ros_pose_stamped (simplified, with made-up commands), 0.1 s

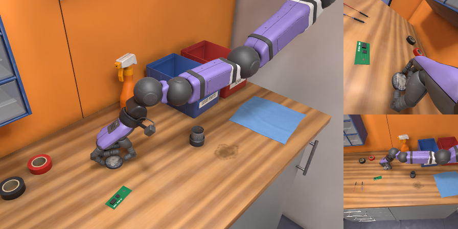R 606 -477 884, -1 2 -100, 57 -82 -2, 30, tips 15 14 108, 16 82 109, 6 37 87, -8 31 78, -18 32 70. Base. Camera 1142 -131 1501, -77 -25 -59, -32 95 1
pose: {position: {x: 0.6057, y: -0.4768, z: 0.8835}, orientation: {x: -0.955, y: -0.296, z: 0.003, w: 0.012}}
gripper: {position: 0.0301}
thumb: {thumb_x: 0.0153, thumb_y: 0.0140, thumb_z: 0.1078}
index: {index_x: 0.0157, index_y: 0.0816, index_z: 0.1091}
middle: {middle_x: 0.0059, middle_y: 0.0367, middle_z: 0.0868}
ring: {ring_x: -0.0083, ring_y: 0.0309, ring_z: 0.0782}
little: {little_x: -0.0185, little_y: 0.0321, little_z: 0.0701}
base: {forward: 0.0000, left: 0.0000, turn_left: 0.000}

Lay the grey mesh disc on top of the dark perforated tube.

pose: {position: {x: 0.6056, y: -0.4766, z: 0.8802}, orientation: {x: -0.955, y: -0.297, z: 0.003, w: 0.012}}
gripper: {position: 0.0304}
thumb: {thumb_x: 0.0152, thumb_y: 0.0138, thumb_z: 0.1078}
index: {index_x: 0.0156, index_y: 0.0817, index_z: 0.1091}
middle: {middle_x: 0.0059, middle_y: 0.0367, middle_z: 0.0869}
ring: {ring_x: -0.0083, ring_y: 0.0309, ring_z: 0.0781}
little: {little_x: -0.0183, little_y: 0.0323, little_z: 0.0704}
base: {forward: 0.0001, left: 0.0002, turn_left: 0.000}
